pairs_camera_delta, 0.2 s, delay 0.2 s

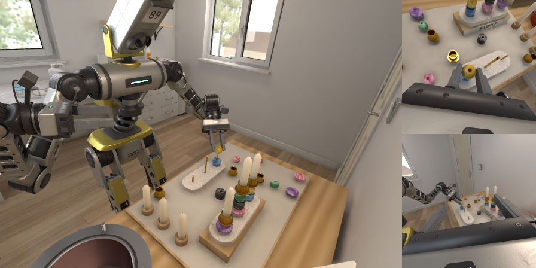R -229 -44 495, 89 -8 44, 44 33 -83, 110. L 71 58 841, 13 96 -24, -96 6 -26, 31. Base. Camera 1372, 7 -88 -47

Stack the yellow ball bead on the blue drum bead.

L: position x=+0 y=+5 z=+3 rotation rx=+0.1 ry=+0.0 rz=+0.0 grip=-10 | base forward=+0 left=+0 turn_left=+0.0
